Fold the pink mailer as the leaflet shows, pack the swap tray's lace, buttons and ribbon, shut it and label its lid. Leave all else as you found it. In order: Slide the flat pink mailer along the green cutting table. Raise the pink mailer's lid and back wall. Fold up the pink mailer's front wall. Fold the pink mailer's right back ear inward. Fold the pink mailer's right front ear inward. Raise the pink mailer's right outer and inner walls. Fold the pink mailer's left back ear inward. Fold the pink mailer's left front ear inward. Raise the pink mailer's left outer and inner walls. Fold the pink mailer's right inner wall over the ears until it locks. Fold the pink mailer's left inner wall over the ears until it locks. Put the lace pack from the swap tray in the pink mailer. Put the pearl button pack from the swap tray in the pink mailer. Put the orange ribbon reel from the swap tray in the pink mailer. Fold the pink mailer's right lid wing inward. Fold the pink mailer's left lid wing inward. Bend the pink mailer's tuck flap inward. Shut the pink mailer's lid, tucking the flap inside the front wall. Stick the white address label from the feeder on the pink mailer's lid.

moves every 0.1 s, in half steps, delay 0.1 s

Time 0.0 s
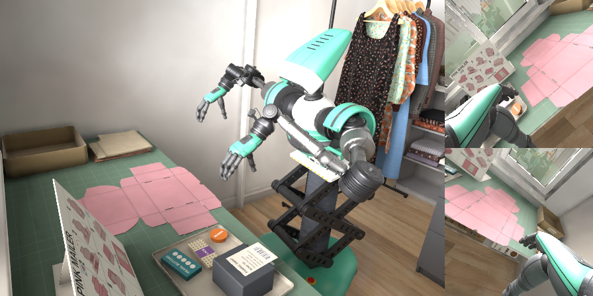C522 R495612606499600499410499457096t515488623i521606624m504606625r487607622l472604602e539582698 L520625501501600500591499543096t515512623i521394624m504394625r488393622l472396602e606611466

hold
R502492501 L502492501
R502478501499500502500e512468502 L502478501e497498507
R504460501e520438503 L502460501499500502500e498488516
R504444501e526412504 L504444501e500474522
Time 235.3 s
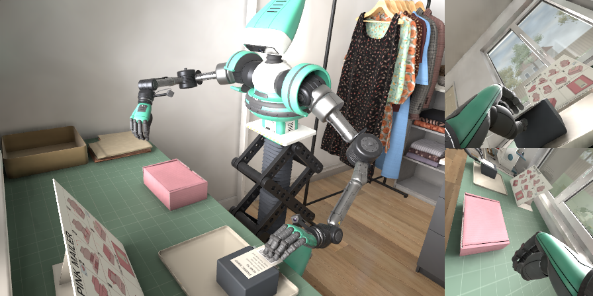C522 R426625576500600499489499401000t515541624i522551626m504549625r487551622l473553609e459585678 L539649430426542447535591524015t515471624i521440625m504440625r488441622l472437609e626608516

Li500505500m500505500r500506500l500505500
Lt500496500i500505500m500505500r500506500l500505500
Lt500496500i500506500m500505500l500505500
L500500500t500496501i500501500m500499500r500501499l500505500
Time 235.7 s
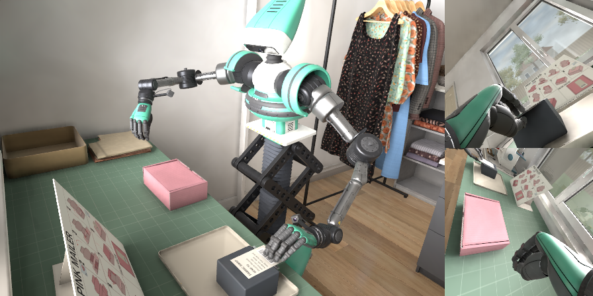C522 R426625576500600499489499401000t515541624i522551626m504549625r487551622l473553609e459585678 L539649430426542447535591524005t515466624i521446626m504446626r487447622l472444609e626608516

Lt500496500
Lt499495500i500499499
Lt499494500
Lt500495500
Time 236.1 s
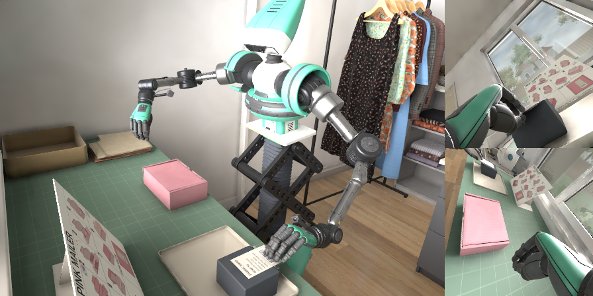C522 R426625576501600499489499401000t515541624i522551626m504549625r487551622l473553609e459585678 L539649430426542447535591524002t515461625i521444626m504444626r487447621l472447609e626608516

Lt501497498i500504499m500502499l501502500
Lt501493497i499508498m500504499r500502499
Lt502488495i499510497m500505498r501503499
L502498501
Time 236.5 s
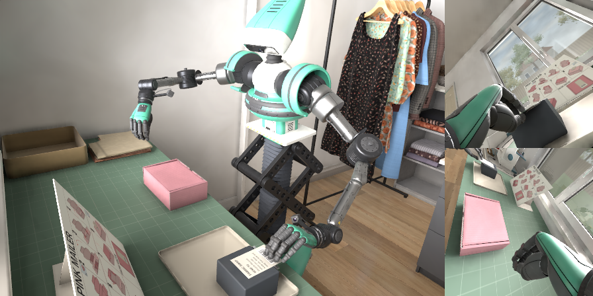C522 R426625576501600499489499401000t515541624i522551626m504549625r487551622l473553609e459585678 L539649430426542447535591524000t515459624i521446626m504445625r487447621l473449609e626608516

L506484502t502487495
L510466506r500502499
L515446510
L517432511i500509496
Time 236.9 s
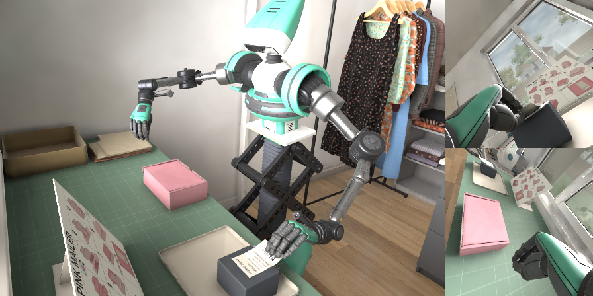C522 R426625576501600499489499401000t515541624i522551626m504549625r487551622l473553609e459585678 L541643431426543447535590524000t515457623i521447626m504446625r488449621l473449609e631604517

L514422512t501490496m501504498
L512424510i499508497r500499500
L508448506
hold
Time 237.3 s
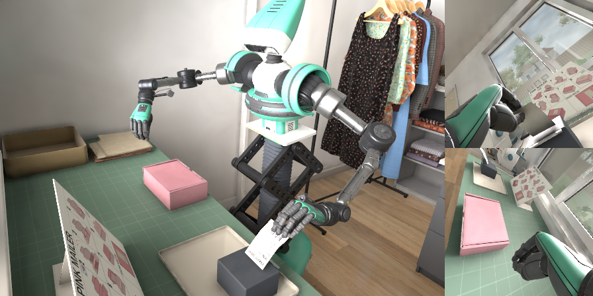C522 R426625576501600499489499401000t515541624i522551626m504549625r487551622l473553609e459585678 L543630433427543447535590524000t515457623i521447625m504446625r488449620l473449609e637599519

hold
hold
L502498501
L502498501
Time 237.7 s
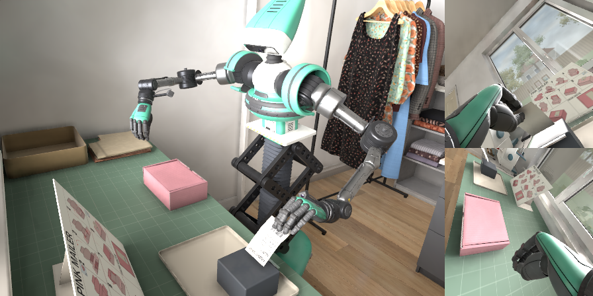C522 R426625576501600499489499401000t515541624i522551626m504549625r487551622l473553609e459585678 L543629433426542447535591524000t515457623i521447625m504446625r488448620l473449609e638598519

Le500482487
Le498466477
Le498458475
L497498503e495460475
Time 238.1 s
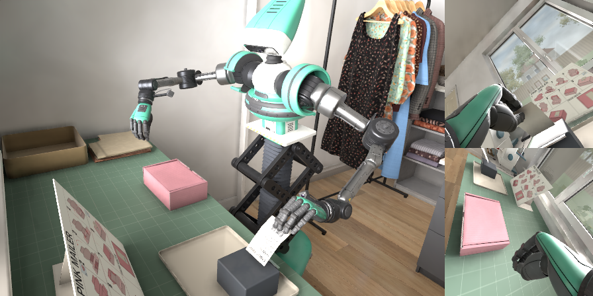C522 R426625576500600499489499401000t515541624i522551626m504549625r487551622l473553609e459585678 L543629433426542447535591524000t515457623i521447625m504446625r488448620l473449609e638593516

R498502499 L476498535500498500500e504488498
R497500497500502500500 L449494569e513518524
R495500496500504500500 L434492593500496500500e516544543
R496500499500506500500 L433492598e509554545
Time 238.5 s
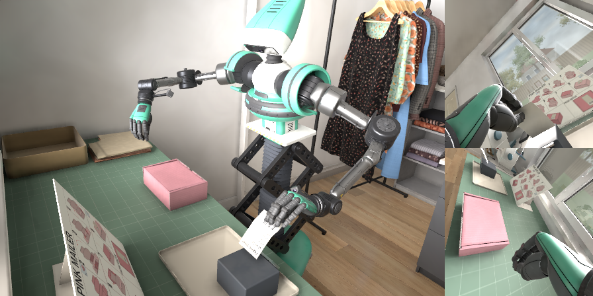C522 R426625576501600499488499401000t515541624i522551626m504549625r487551622l473553609e459585678 L537628441427542447534591525000t515457623i521447625m504446625r488448620l473449609e639592517

R496502499499506502500 L433494598500498500500e502562547
R495500496499506502500 L433494598500498500500e495568549
R495502496500504500500 L433494598500498500500e486572551
R495500496500504500500 L430494598500498500500e476576553
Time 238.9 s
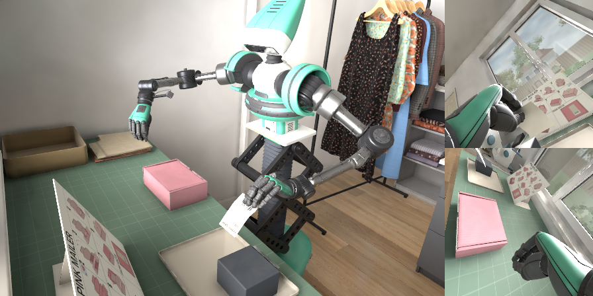C522 R425625575500600498484498401000t515541624i522551626m504549625r487551622l473553609e459585678 L524627461428542445534591526000t515457623i521447625m504446625r488448620l473449609e640604527

R497500497500504500500 L430492598500498500500e469572552
R497502497500506500500 L431492599500498500500e463566547
R495500496500506500500 L433492598
R495500496500506500500 L431494596500498500500t501491497i500509496
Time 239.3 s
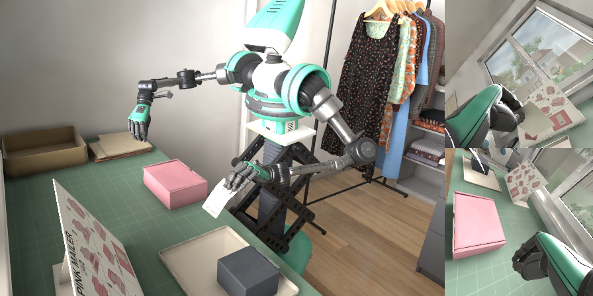C522 R424626575500600499480499402000t515541624i522551626m504549625r487551622l473553609e459585677 L510625480429542444533591527000t515457623i521447625m504446625r488448620l473449609e634619537

R495500496500504500500 L431494596
R495502496500504500500 L430492598500498500500
R495502496500504500500 L431492599
R497502497500504500500 L433494598498498499500
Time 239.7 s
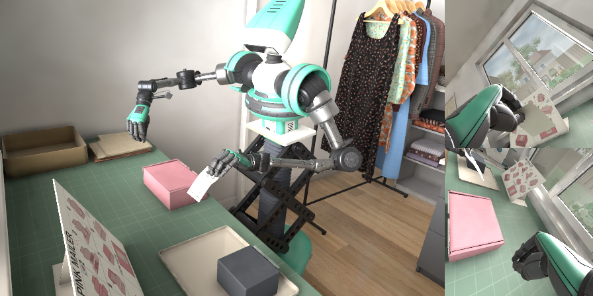C522 R423626574500600499477499403000t515541624i522551626m504549625r487551622l473553609e458586676 L494624502430542442532591527000t515458623i522448625m504446625r488448620l473449609e620632547

R498500499500504500500 L433498598
R498500499 L431504596
L431508596
L433512595e432524540
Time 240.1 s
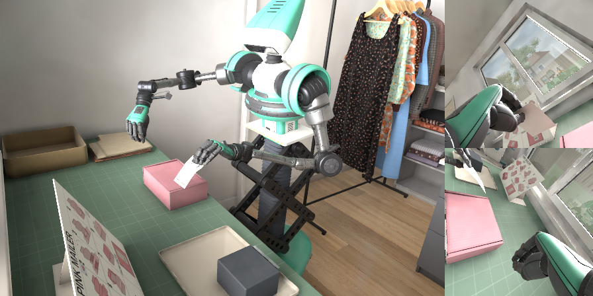C522 R423626573501600499475499403000t515541624i522551626m504549625r487551622l473553609e458586675 L481624522431542441532591527000t515458623i522448625m504446625r488448620l473449609e606639556

L433514598e430518514
L433514598e422512486
L433514595e413506473
L436514590e410500476
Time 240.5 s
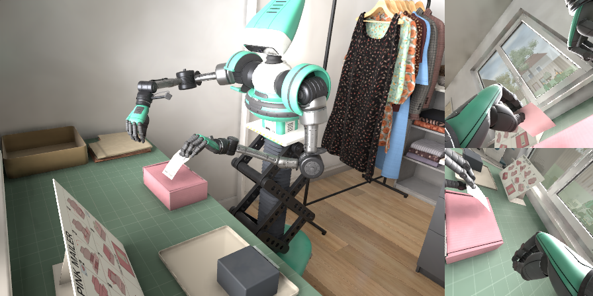C522 R423626573500600499475499403000t515541624i522551626m504549625r487551622l473553609e458586676 L467627541431542441532591527000t515458623i522448625m504446625r488448620l473449609e591642556

L457510563e436498485
hold
L497500503
hold
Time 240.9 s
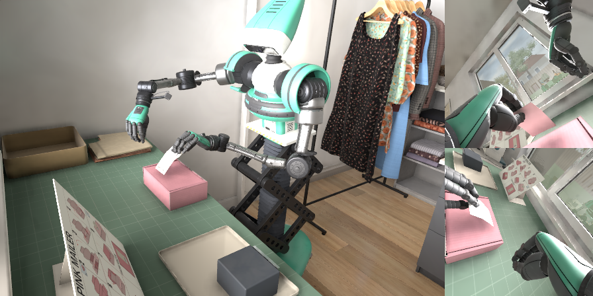C522 R423626574501600499475499403000t515541624i522551626m504549625r487551622l473553609e458586675 L462628549431542441532591527000t515458623i522448625m504446625r488448620l473449609e583642554

hold
hold
hold
L501502498
hold
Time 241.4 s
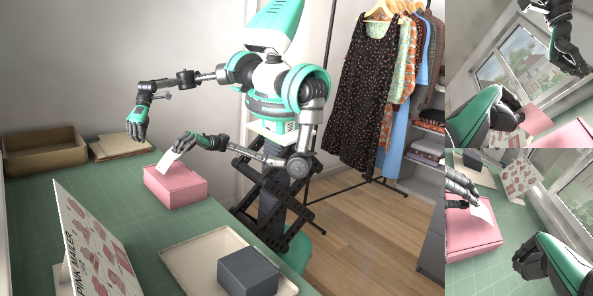C522 R423626573501600499475499403000t515541624i522551626m504549625r487551622l473553609e458586676 L462628549431542441532591527000t515458623i522448625m504446625r488448620l473449609e583642554

hold
hold
L502524501500496500500
L505548504500494500500t502490497i499508497
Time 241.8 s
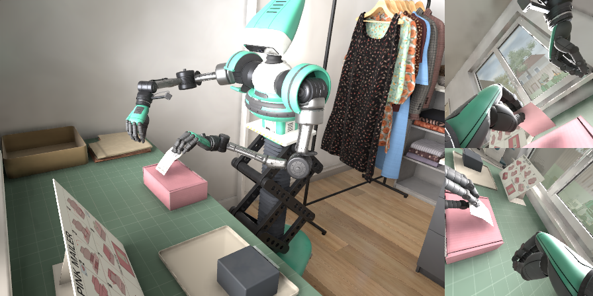C522 R423626573500600499475499403000t515541624i522551626m504549625r487551622l473553609e458586676 L462629549431542441532591527000t515458623i522448625m504446625r488448620l473449609e583642554

L508558509500494500500
Ri500498499 L512550510
L515546510
L513542509
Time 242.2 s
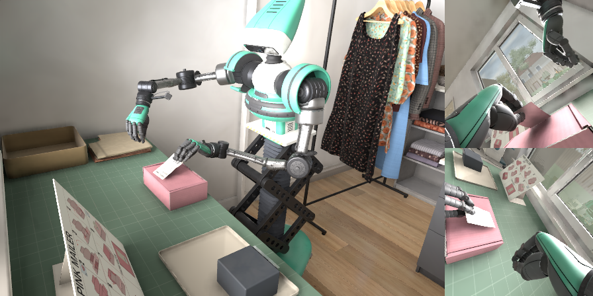C522 R423626573501600499475499403000t515542624i522551625m504549625r487551622l473553609e458586675 L464639550433542439531591528000t516457624i522447625m504446625r488448620l473449609e584642555

L508526506
hold
L500500500
hold
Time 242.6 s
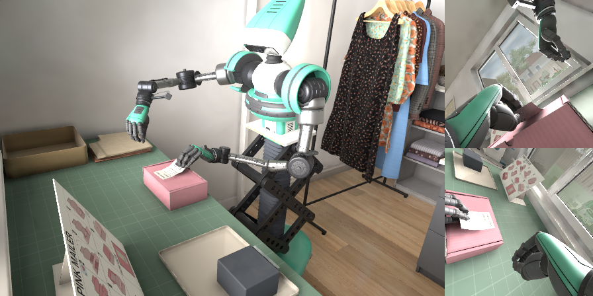C522 R423626573500600499475499403000t515542623i522551625m504549625r487551622l473553609e458586676 L465644551433542439531591528000t516457624i522447625m504446625r488448620l473449609e585642556

hold
R523506473502504501500i499497499
R545514444 L501500498500502500500
R561518426503506500500
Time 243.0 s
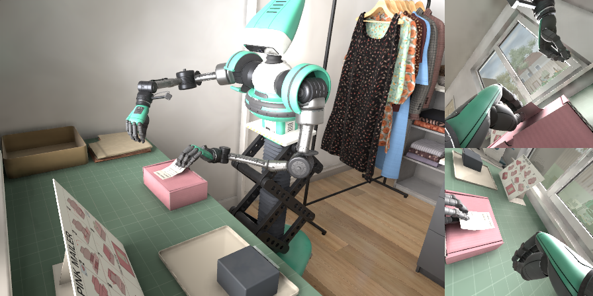C522 R425627570500600499474499403000t515542623i522551625m504549625r487551622l473553609e458587672 L465644551433542439531591528000t516457624i522447625m504446625r488448620l473449609e585642555

R559516427503506500500e493506444 L501500498500504500500
R559516427503506500500e494504440
R558516429503504500500 L503500500500504500500
R558518429503506500500 L503500500
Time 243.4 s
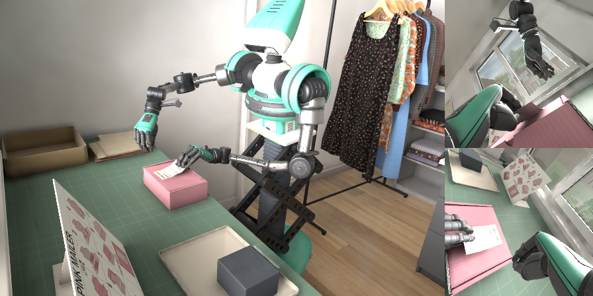C522 R437631556501600501470501404000t515542623i521551625m504549625r487551622l473553609e456588660 L465644551431542441532591527000t516457624i522447625m504446625r488448620l473449609e586642554

R557518430503506500500 L501500498500502500500
R550524438 L500498500500502500500
R540534453501502498500
R522546474500502500500 L500498500500502500500
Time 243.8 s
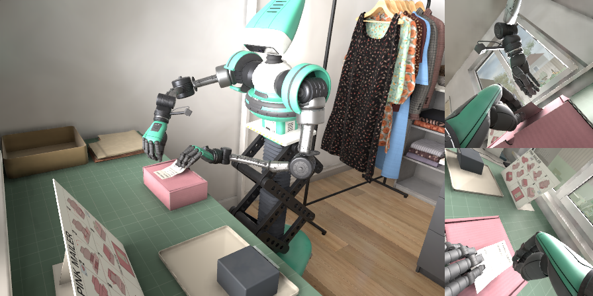C522 R447634544501600503468503405000t515542623i521551625m504549625r487551622l473553609e457591650 L465644551431542442533591527000t516457624i522447625m504446625r488448620l473449609e586642554

R508552491
R502548501
R502534501e502508501
R502518501
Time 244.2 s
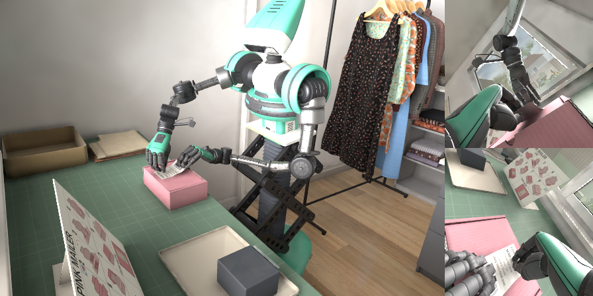C522 R449644540502600503467504406000t515541624i521551625m504549625r487551622l473553609e459595647 L465644551430542442533591527000t516457624i522447625m504446625r488448620l473449609e587642553

hold
R500510503i500499500
hold
Lt502491496i499510496
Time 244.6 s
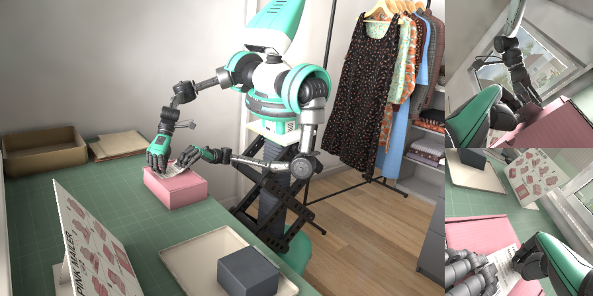C522 R449645540501600502467503406000t514541624i521550625m504549625r487551622l473553609e459595647 L465644551430542442533591527000t516457624i522447625m504446625r488448620l473449609e586642553

hold
hold
R511510509
R518508516t500503499
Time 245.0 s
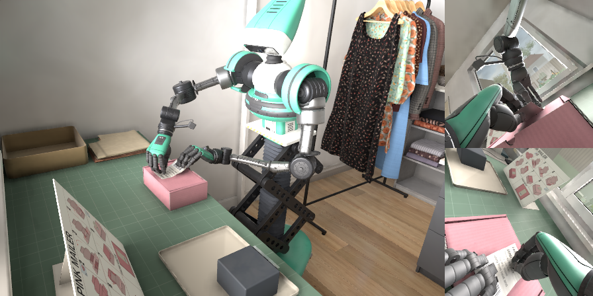C522 R449645540501600502467503406000t514540624i521549625m504549625r487551622l473553609e459595647 L465644551430542442533591527000t516458623i522447625m504446625r488448620l473449609e586642553

R526508519i500499500
R523508519t501508497i500496498m500498499
R520514517t504522490i499487494m500494496
R515518513t506534480i498479489m501490494
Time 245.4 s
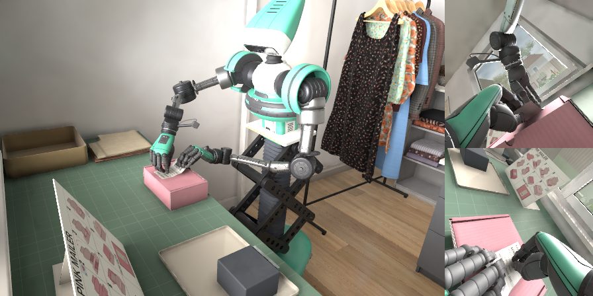C522 R453644543501600502467502406000t514543623i522551626m504550625r487551622l473553609e459595650 L465644551430542442533591527000t516458623i522448625m504446625r488448620l473449609e587642553

R511520509t506534480
Rt506530482
Rt507530482i498479489
Lm500502499
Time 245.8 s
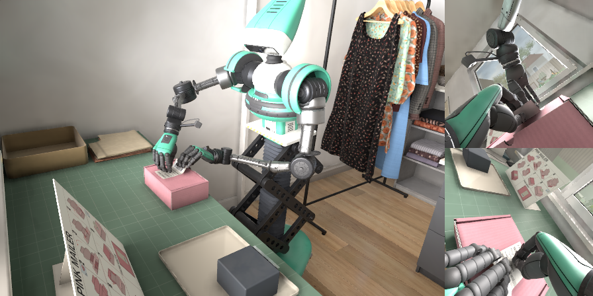C522 R455645543501600501467502406000t513548621i521550625m506550625r487551622l473553609e459596651 L466644551430542442533591527000t516459624i522448625m504447625r488448620l473449609e587642553

hold
L500500500500500500500
Rt506529482i498480490
Rt506529481i498481490m499490495 L498500499
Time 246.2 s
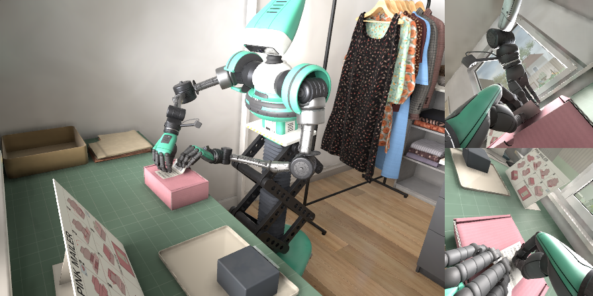C522 R455645543501600501467502406000t514548621i521550625m506550625r487551622l473553609e459596651 L466644551430543442533591527000t516459624i522448625m504447625r488448620l473449609e587642553

Rt505528481i499481490m498491495
Ri499482491
Rt506526481i500482491m501492496
Rt505520487i501486494m502494498 Lt500494499i499504499m500501500
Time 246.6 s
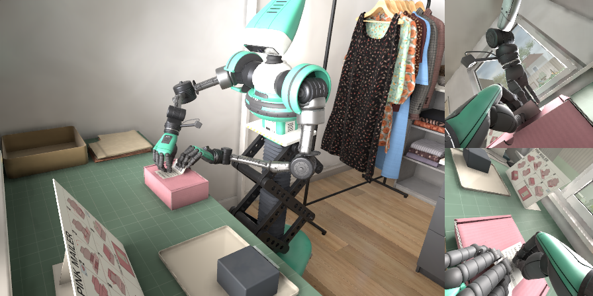C522 R455645543502600501467502406000t511549620i519549625m502550625r487551622l473553609e459596651 L466644551430543442533590527000t516460624i522448625m504447625r488448621l473449609e587642554

Rt504512492i504492497m501496499 Lt499500500i500499500m500499500
Rt504505496i506497500m501499500 Lt500501500r500499500l500499500
Rt502497499i506502501m500502501 Lt500501499i500498500m500498500r500498500l500498500
Rt499493501i501506502m500503502 L500502500t500501499i500498500m500497500r500497500l500497500
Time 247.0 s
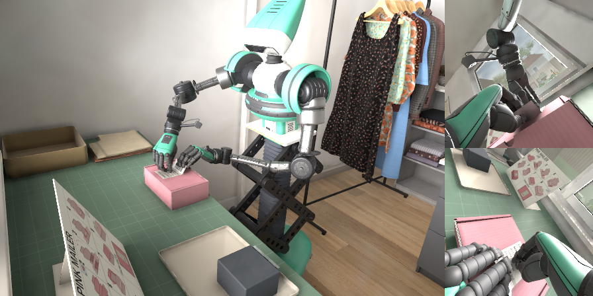C522 R455645544501600502467502406000t513546619i523547624m502549624r487551622l473553609e459596651 L465644551430542442533591527000t516462624i522447625m504446625r488447621l473449609e587642553

Lt500502500i500497500m500497500r500497500l500496500
Lt500505500i500493500m500495500r500494500l500491500
Lt499506500r500494501l500492500
Lt499507500i499496500l500493500
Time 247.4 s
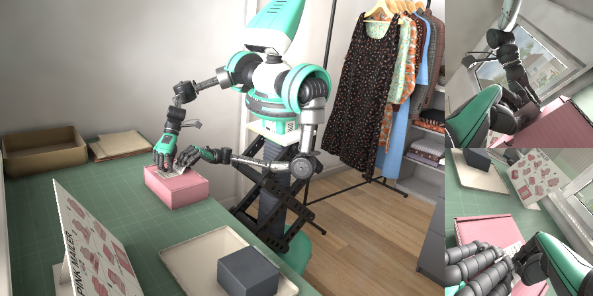C522 R455645544501600502467502406000t511541620i522547625m502550624r487551622l473553609e459596651 L466644551430542442533591527008t516465624i522442625m504441625r488442621l473441609e587642553

Lt499506501m500498501
Rm500502502
Ri501505502 Lt499504501
Rt500500501
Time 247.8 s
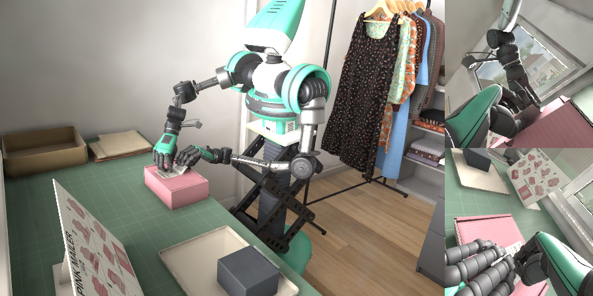C522 R455645544501600502467502406000t512540620i522547625m503550624r487551622l473553609e459596651 L466644551430542442533591527015t515469624i521439625m504439625r488439622l473436609e587642553

Rm500502502
Rt500507498i501500500m500500501
Rt500510496i500498499m500499500
Rt499500500i500503501m500501501 L505502504t499503501
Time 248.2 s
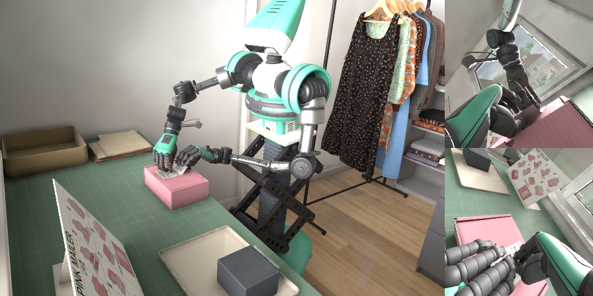C522 R455645544501600502467502406000t512542620i523548625m503549625r487551622l473553609e459596651 L466644551430542442533591527015t515469624i521439625m504439625r488439622l473436609e587642554

L512500508
L517500511t499502501
Rm500502502 L520500514
Rm499503502 L518500516
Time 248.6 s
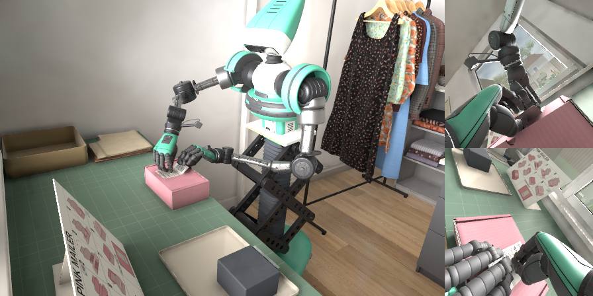C522 R455645544501600502467502406000t511541621i522547625m503548624r487551622l473553609e459596651 L468644553430542442533591527015t515469625i521439625m504439625r488439622l473436609e589642554

Ri500503501 L515502513
L514504512
L515504510
L515502510t500502500
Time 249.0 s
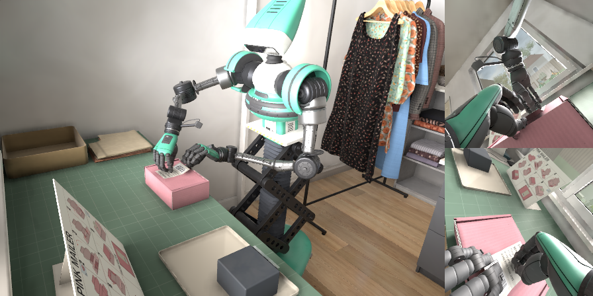C522 R455645544501600502467502406000t511541621i522547625m503548624r487551622l473553609e459596651 L472644556430542442533591527014t515469625i521439625m504439625r488439622l473436609e591642555

L514502512
hold
Lt500503500
Rt500500499i500502501 L498500499
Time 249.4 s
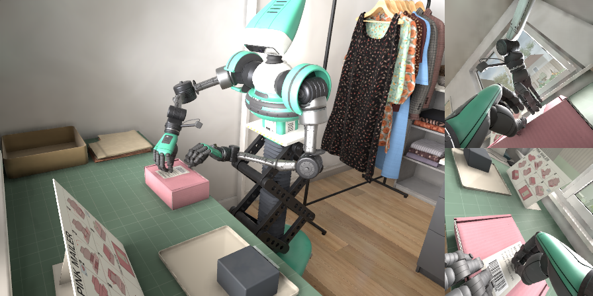C522 R455645544501600502467502406000t511540621i521547625m503548624r487551622l473553609e459596651 L474644557430542442533591527014t515468624i521439625m504439625r488439622l473436609e593642555

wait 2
R499514507t500501500 L520490486
R502510510 L542480470
R505508510 L556472461e555484460
R506506508503498500500i500501500 L553472459t500498500
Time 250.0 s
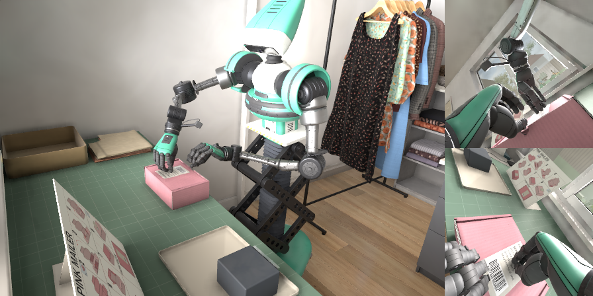C522 R455645544501600502467503406000t511540620i521549625m503550625r487551622l473553609e459596651 L479641553430543443533590527016t515471624i521439625m504439625r488439622l473436609e600640551

R508506509m500501501 L550478448
R508506509501496498500t501514495i499492497m501497499 L544484435
R508506509t503527487i498485494m501493497 L542486426t500499500
R509506508501496498500t504529484i498483492m501492496 L542486423
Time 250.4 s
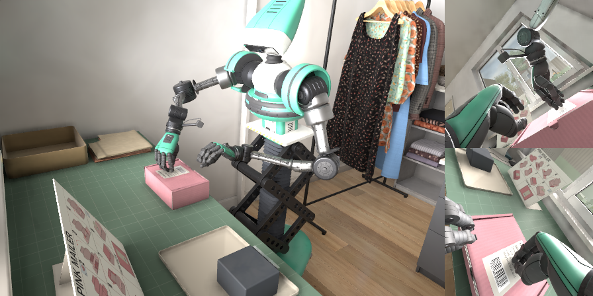C522 R456645546501600503469503405000t511544620i521547625m503550625r487551622l473553609e459595653 L489637543430543443533590527014t515468624i521439625m504439625r488439622l473436609e611635542

R509506508t503519490i499488495m501494497 L542486423e545458441
R508506509501498498500t502510495i501495498m502495499 L541486427
R512506513501496498500t502501499i503501501m502497500 L531484432
R518508516t501494501i504505502m501499500 L522486440
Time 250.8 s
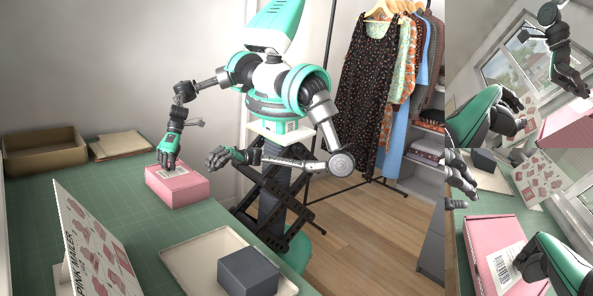C522 R458645547501600503470503405000t509546619i520544623m502552626r487551622l473553609e459596654 L497634528430543443533590527014t515468624i521439625m504439625r488439622l473436609e619626530

R523508519501496498500 L514486446
R524508521501496498500 L510488448
R526506522501496498500m500500501 L509488450
R526506522501496498500 L509488450
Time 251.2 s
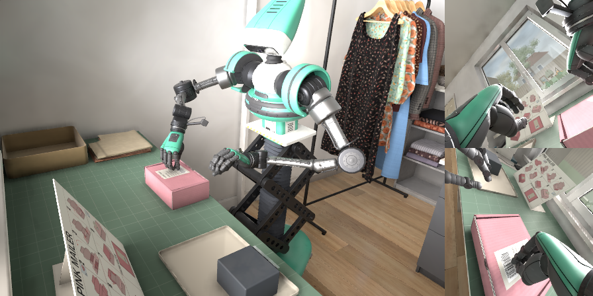C522 R462645550501600503473503404000t510542619i522546624m503550625r487551622l473553609e459596657 L500632517430543443533590527014t515468624i521439625m504439625r488439622l473436609e622620524

R526506522501496498500 L509488450
R523506519501496498500i500502501 L509488452
R517506514 L506492468
hold
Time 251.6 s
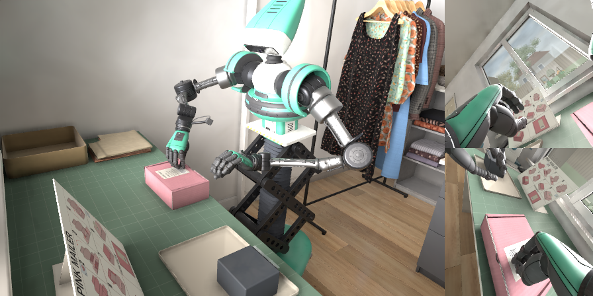C522 R467645553501600503476503403000t510542620i522548625m503550626r487551622l473553609e459597660 L501630507430543443533590527014t515468624i521439625m504439625r488439622l473436609e624614519

Rt499500501
hold
Ri499500500
R500484503t499496501i499503501m500503501r500503501l499503501 Lt500505500i500494500m500494500r500494500l500494500
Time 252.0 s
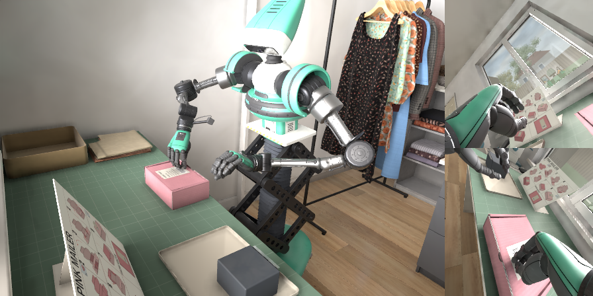C522 R467645554501600503476503403000t510542620i522549625m503550626r487551622l473553609e459597660 L501629506430543443533590527014t515468624i521439625m504439625r488439622l473436609e624614519

R497446503t499481503i501517503m499517503r500514502l496515503 Lt500511500i500488500m500489500r500490500l500490500
R481428516t498466502i500532502m498533502r499531501l497528502 L504496498t500516500i500484500m500485500r500484500l500485500
R455442541498500499500t501466501i500534500m500529500r500532499l501530499e492464546 L512494495t500517500i500483500m500484500l500483500e506480487
R434466562497500500500t502479499i499523497m502516497r501522498l502520497e499468570 L519492493t500517500i500483500m500483500r500483500l500486500
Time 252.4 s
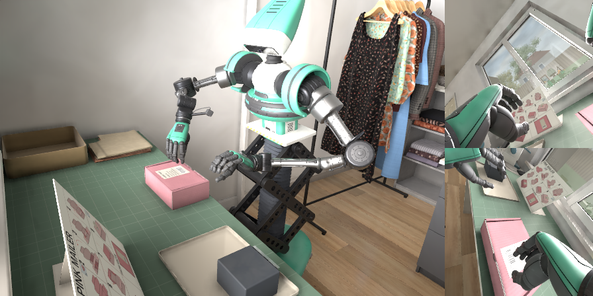C522 R464635557501600503476503403052t509511623i522578628m501580628r486580623l470581612e458592664 L502629506430543443533590527047t515484625i521422625m504422626r488423622l473419610e625613518

R425474570t503491499i500512497m502510497r501510498l502511497e505472578 L521490494r500487500
R426476568497500500500t502498501l501506498e510476572 L521490494
R425476567497500500500t502500501 L522490493l500497499
R426476568497500500500m501501500 L523492491
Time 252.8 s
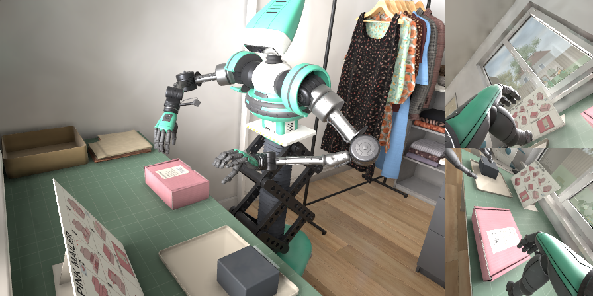C522 R449629571500600500476500403072t512503624i521589625m503589625r487590621l472592608e459586679 L507627504430543443533590527069t515495625i521411625m504411626r488410622l473411609e628606515

R426478568497500500500 L522490493499500502500
R442480553497500500500t501500500 L515492495
R468490528 L508496496
hold
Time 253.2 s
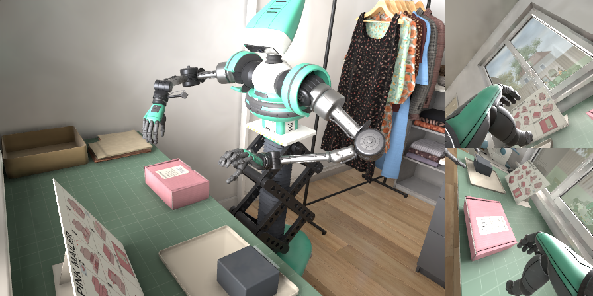C522 R437626581500600498476498403071t514504624i521590625m504589625r487590621l472592608e462583687 L510626503430542443533591526070t515496625i521411625m504411626r488410622l473409609e629601513

Rt501501501
hold
hold
hold
